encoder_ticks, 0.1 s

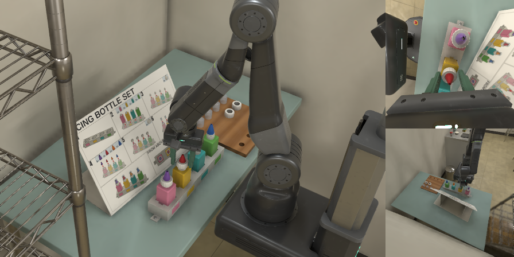R joints -19 23 125 0 32 90, 340 29 127, 0 0 -100, 94 33 0, 44. Torso joints 487. Base. Camera -210 1024 1242, 35 -67 -65, -86 -51 6
1827,2313,3466,2047,2413,3073,44,487,0,0,2048

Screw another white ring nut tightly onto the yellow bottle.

1828,2313,3467,2047,2412,2777,44,487,0,0,2048
